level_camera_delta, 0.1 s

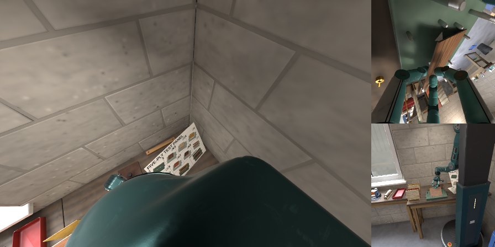R -358 875 -4, 0 77 -64, 22 -62 -75, 10, tips 0 -16 153, 10 6 151, -10 6 151. Base. Camera 968, 0 83 55, 100 0 0

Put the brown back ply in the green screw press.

R495519502515506493533t500484499i514508502m483510501 B500500500
